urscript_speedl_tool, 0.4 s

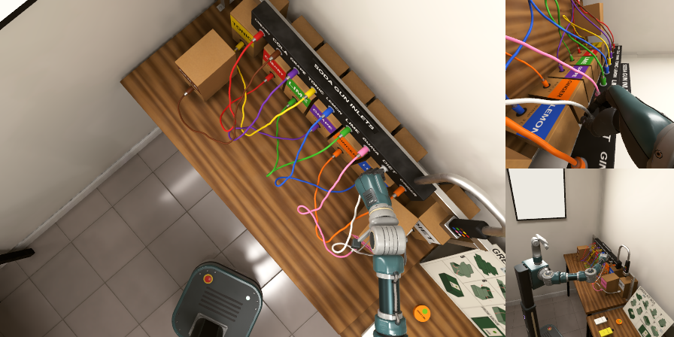R 357 1067 70, 53 70 48, -67 -1 75, 0, tips 21 40 124, 19 53 124, 7 44 65, -10 42 57, -22 41 53. Base. Camera 1338, 1 100 9, 100 -1 0

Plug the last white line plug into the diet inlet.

speedl(in_tool([0.008, 0.003, -0.021, 0.00, 0.00, 0.00]), a=5)
rq_move(238)
set_thumb([-0.005, -0.023, 0.001])
set_index([-0.004, 0.027, 0.002])
set_middle([0.000, 0.000, 0.010])
set_ring([0.000, 0.000, 0.007])
set_little([0.000, -0.003, 0.004])
set_base([0.001, 0.000, -0.001])
